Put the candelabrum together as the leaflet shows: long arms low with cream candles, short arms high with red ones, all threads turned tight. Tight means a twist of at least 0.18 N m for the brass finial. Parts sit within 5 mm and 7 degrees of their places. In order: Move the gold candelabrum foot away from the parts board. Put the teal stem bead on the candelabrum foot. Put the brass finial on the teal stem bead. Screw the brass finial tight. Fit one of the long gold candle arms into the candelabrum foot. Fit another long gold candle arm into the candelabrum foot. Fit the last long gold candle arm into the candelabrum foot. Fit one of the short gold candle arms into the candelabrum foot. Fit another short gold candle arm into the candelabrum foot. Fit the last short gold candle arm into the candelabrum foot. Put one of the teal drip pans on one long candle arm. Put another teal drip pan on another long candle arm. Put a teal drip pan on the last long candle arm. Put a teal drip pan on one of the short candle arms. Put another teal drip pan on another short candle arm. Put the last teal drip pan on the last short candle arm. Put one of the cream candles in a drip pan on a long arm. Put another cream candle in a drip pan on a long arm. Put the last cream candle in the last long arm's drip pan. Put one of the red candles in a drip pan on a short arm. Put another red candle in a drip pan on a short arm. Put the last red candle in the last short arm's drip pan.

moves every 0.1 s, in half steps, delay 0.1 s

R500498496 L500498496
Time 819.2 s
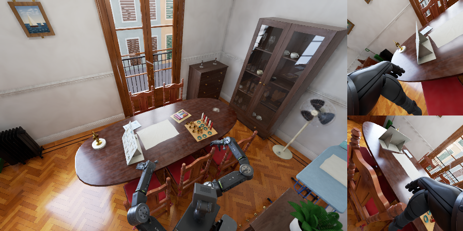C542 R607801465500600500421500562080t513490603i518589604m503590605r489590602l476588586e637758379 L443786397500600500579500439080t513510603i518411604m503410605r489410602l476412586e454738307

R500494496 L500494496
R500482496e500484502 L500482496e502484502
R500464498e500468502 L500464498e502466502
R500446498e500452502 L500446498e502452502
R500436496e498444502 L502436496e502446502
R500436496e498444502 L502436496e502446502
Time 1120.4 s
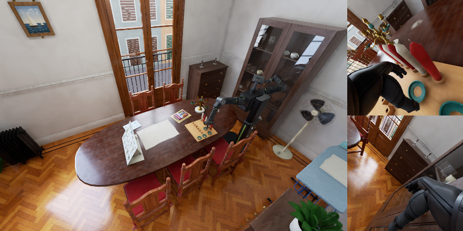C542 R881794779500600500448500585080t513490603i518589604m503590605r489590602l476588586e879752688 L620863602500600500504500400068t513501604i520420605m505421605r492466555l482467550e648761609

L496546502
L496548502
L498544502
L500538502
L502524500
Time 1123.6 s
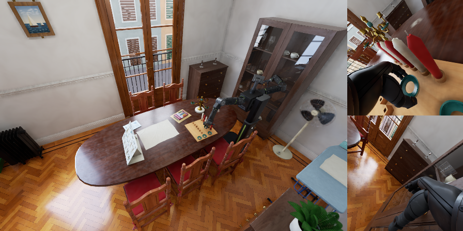C542 R881794778500600500448500585080t513490603i518589604m503590605r489590602l476588586e879752688 L619861602500600499504499400050t513492604i520429606m505429605r492465548l482466544e648757612

L500354506e524402551
L501354518
L503358534502498498500
L506370558e550404558
L507384582e558406556
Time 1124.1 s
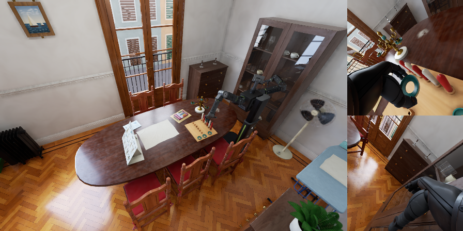C542 R881794778500600500448500586080t513490603i518589604m503590605r489590602l476588586e879752688 L619831606499600500504500400050t513492604i520429606m505429605r491464547l482465543e655736624

L507404604500498500500e560416564
L508426622e556430576
L510450636500498500500e549446584
L509466644500498500500e545460590
L509478648e541474597
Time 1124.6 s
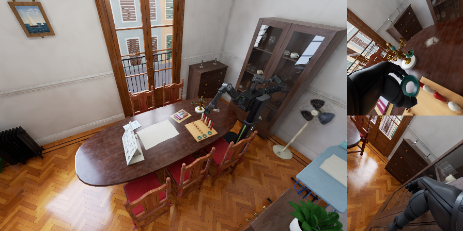C542 R881795779500600500448500586080t513490603i518589604m503590605r489590602l476588586e879751688 L621814630499600499506499400050t513492604i520429606m505429605r491464547l482465543e666721640

L509482648500498500500
L511484648500498500500
L511484648500498500500e547488582
L511484648500498500500e548488566
L511484648500496500500e546492564
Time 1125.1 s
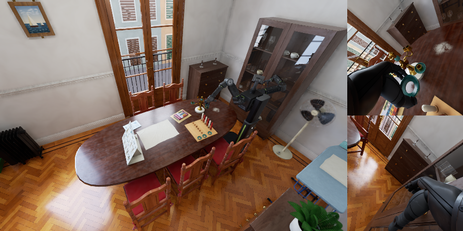C542 R881795779500600500448500585080t513490603i518589604m503590605r489590602l476588586e879752688 L623810661498600497507497400050t513492604i520429606m505429605r491464547l482465543e676718659

L509484646e546500566
L509484646e546506572
L509484648502498500500e544514571
L509482648502496500500e544518569
L511484648e534516553
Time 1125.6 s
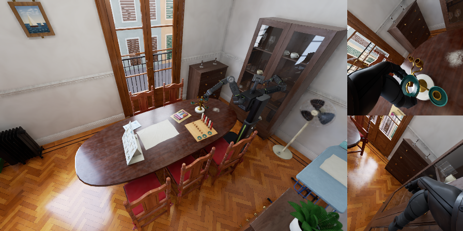C542 R881795779500600500448500585080t513490603i518589604m503590605r489590602l476588586e879752688 L625807692498600496509496401050t513492604i520429606m505429605r491464547l482465543e686720674

L511486648500498500500e523512535
L511494646500498502500e509514526
L509506644e503526538
L508532636502496502500e502548560
L508564622e501570576
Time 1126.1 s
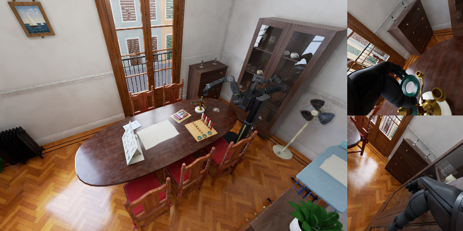C542 R881795779500600500448500585080t513490603i518589604m503590605r489590602l476588586e879752688 L628806723498600495511495401050t513492604i520429606m505429605r491464547l482465543e689725683

L507594596e495582576
L504614564e488586566
L501612534e484576550
L500592512e485560534
L500562502
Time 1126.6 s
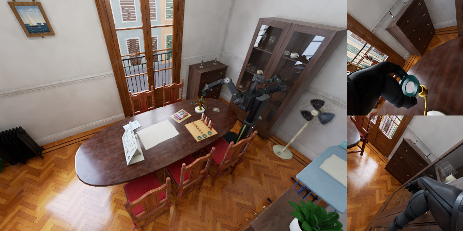C542 R881795779500600500448500585080t513490603i518589604m503590605r489590602l476588586e879752688 L629825739498600495512495401050t513492604i520429606m505429605r491464547l482465543e687741696

hold
L500512498
hold
hold
hold
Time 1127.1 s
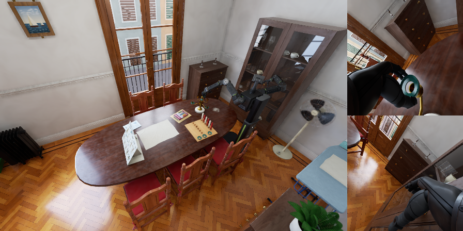C542 R881795779500600500448500585080t513490603i518589604m503590605r489590602l476588586e879752688 L629831739498600496513496401050t513492604i520429606m505429605r491464547l482465543e686743697

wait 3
L498498496
hold
hold
L500500496
hold
hold
L502506498500500498500
L502512498
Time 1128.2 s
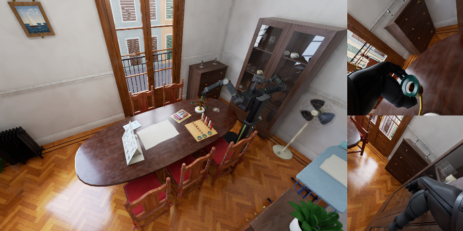C542 R881795779500600500448500585080t513490603i518589604m503590605r489590602l476588586e879752688 L629831739498600496513496401050t513492604i520429606m505429605r491464547l482465543e686743697

hold
L500506498500500498500
L500504496
L500506496
L500508496
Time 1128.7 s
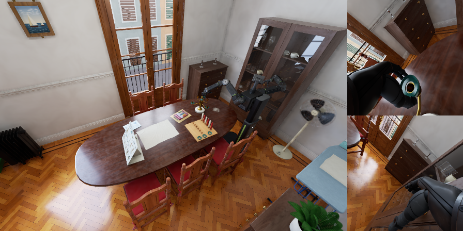C542 R881795779500600500448500585080t513490603i518589604m503590605r489590602l476588586e879752688 L629833739499600495512496401050t513492604i520429606m505429605r491464547l482465543e685745698

L498510498
L498508498
hold
hold
hold
